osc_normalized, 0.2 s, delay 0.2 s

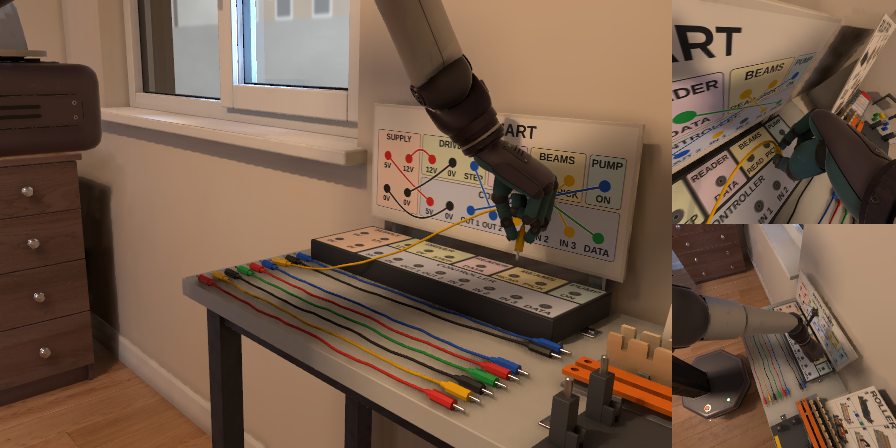R 644 -243 109, 16 10 -98, 44 -90 -2, 1, tips 16 35 124, 16 57 126, 7 44 67, -10 42 59, -21 40 54. Base. Camera -98 -701 332, 64 73 -25, 75 -66 1

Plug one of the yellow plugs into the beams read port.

[0.030, 0.031, -0.009, 0.006, -0.126, -0.184, 1.00, 0.000, 0.000, 0.000, 0.000, 0.000, 0.000, 0.000, 0.000, 0.000, 0.000, 0.000, 0.000, 0.000, 0.000, 0.000, 0.000, 0.000, 0.000]
